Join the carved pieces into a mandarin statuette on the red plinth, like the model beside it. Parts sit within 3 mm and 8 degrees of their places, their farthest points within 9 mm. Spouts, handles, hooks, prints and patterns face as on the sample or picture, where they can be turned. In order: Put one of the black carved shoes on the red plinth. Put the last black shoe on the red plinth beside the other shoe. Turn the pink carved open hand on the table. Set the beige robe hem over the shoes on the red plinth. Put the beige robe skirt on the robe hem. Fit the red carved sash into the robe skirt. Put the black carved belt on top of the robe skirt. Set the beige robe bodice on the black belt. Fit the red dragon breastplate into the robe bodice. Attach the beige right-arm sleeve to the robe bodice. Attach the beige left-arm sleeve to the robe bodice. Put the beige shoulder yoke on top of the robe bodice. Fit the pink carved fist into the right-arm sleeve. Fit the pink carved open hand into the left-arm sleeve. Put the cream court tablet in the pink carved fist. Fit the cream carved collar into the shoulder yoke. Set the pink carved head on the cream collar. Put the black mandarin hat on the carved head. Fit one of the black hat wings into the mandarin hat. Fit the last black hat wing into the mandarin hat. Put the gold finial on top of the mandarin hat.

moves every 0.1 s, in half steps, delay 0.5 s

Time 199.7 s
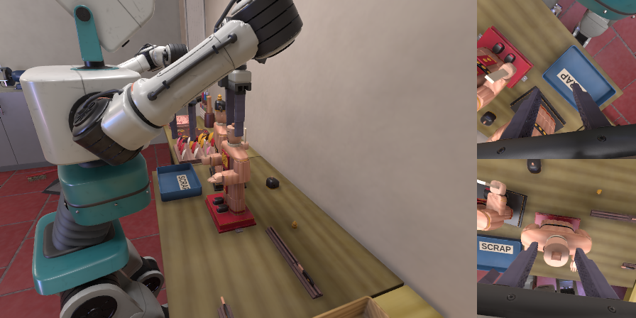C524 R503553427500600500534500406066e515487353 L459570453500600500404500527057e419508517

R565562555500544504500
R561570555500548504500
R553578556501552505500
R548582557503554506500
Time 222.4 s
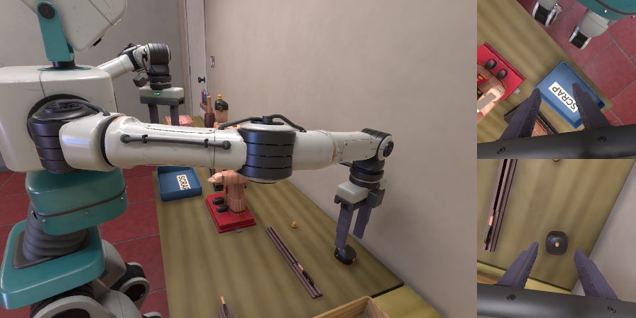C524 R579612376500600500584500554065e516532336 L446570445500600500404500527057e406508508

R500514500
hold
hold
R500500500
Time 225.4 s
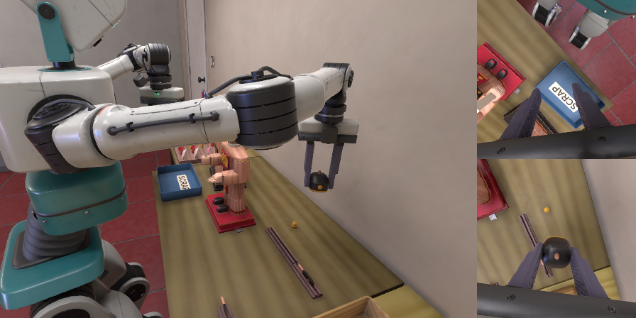C524 R557577392501600500598499479048e513516330 L446570445500600500404500527057e406508508

R423444550502542501500e488458530
R418454550500536500500
R416458551500532500500
R415462553499530502500
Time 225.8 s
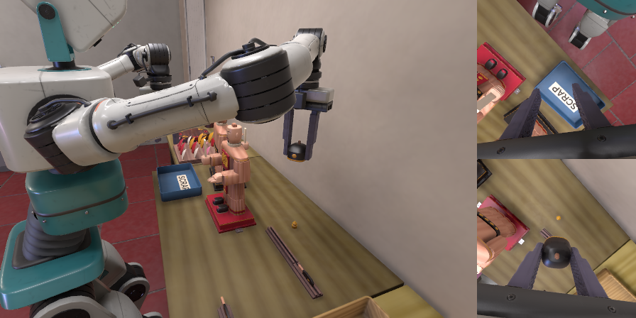C524 R543560402501600500580499441048e512508334 L447570445500600500404500527057e406508508

R415462553501530503500
R416470551502528501500
R423480546500524500500
R450502531500516500500
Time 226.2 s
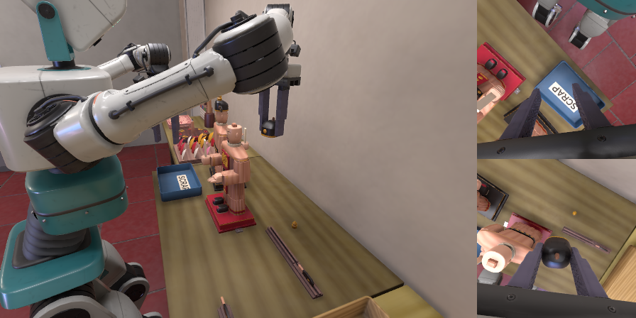C524 R525549413501600500559499420048e509499340 L446570445500600500404500527057e406508508

R478520515502508501500
R494520503
R500508500
hold
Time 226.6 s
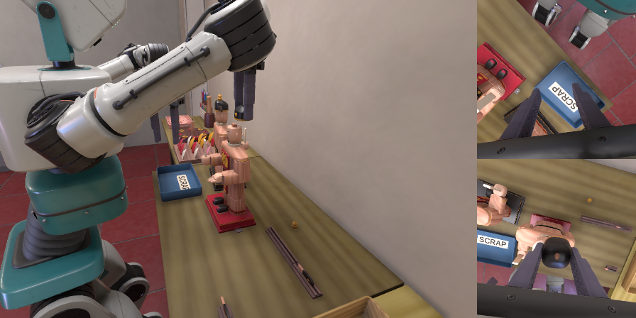C524 R507541424501600500541499409048e506492350 L446570445500600500404500527057e406508508

hold
hold
hold
hold
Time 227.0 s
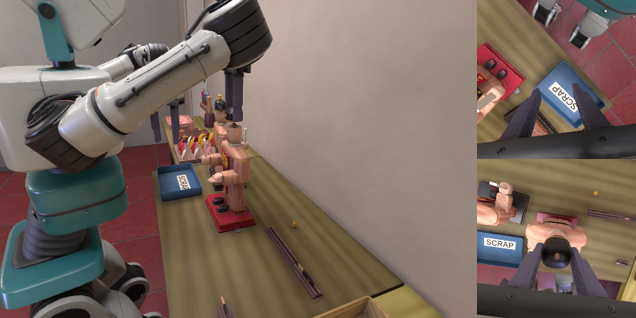C524 R502544427500600500536500407048e505492354 L447570445500600500404500527057e406508508

R502498501
hold
R500500500
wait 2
R503506499500502500500
R503510499499504502500
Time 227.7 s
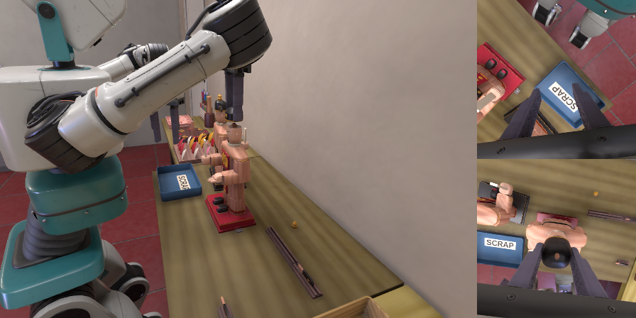C524 R502544427500600500536500407048e505492354 L446570445500600500404500527057e406508508

R500512500
R500512500
R500516500
R500518500e500500496
R500522500
R500526500500500500500
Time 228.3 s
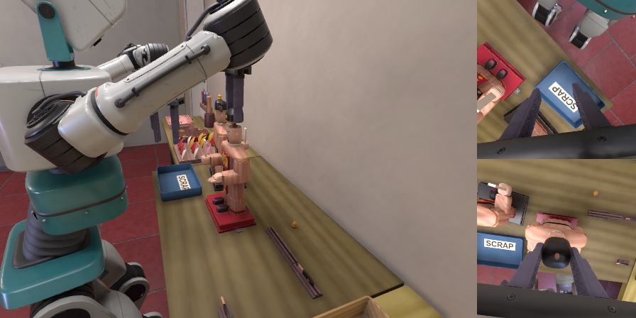C524 R503545427500600500534500406048e505492354 L446570445500600500404500527057e406508508

R501514498
R500502500
R500500500
hold
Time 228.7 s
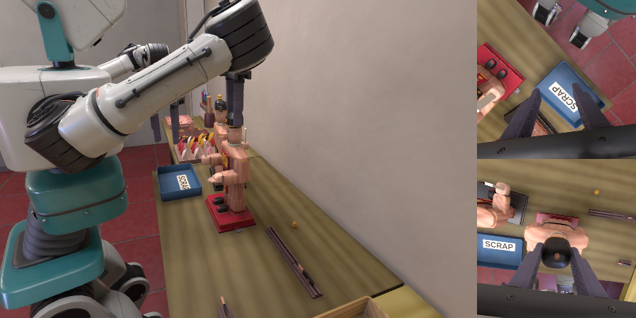C524 R503548427500600500534500406048e505493353 L446570445500600500404500527057e406508508

hold
R500500500500500500510 L500500500500500500506
R500500500500500500509
L500500500
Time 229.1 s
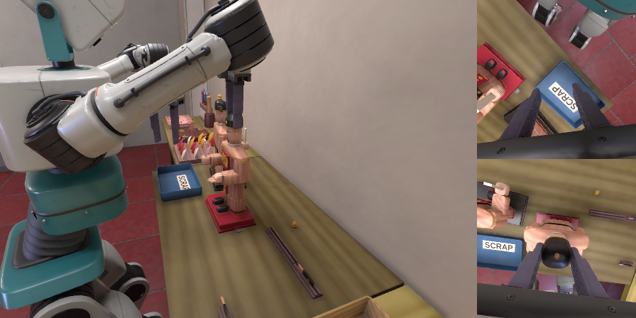C524 R503549427500600500534500406048e505493353 L446570445500600500404500527057e406508508

hold
hold
hold
R500492500 L504496498503504499500
R500476500 L511490493505510499500
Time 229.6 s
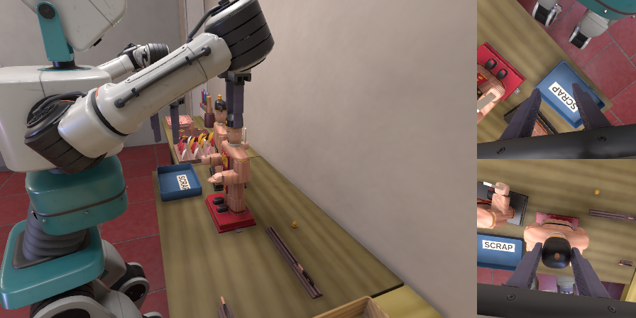C524 R503549427500600500534500406058e505493353 L446570445500600500404500527057e406508508

R501450498 L526480483515520495500
R501422498 L542466471524534491500
R507420483500494500500 L558454459529546486500
R519440458500486500500e486474469 L569448452531554481500
R533478434500478500500e497486441 L579446451530556476500
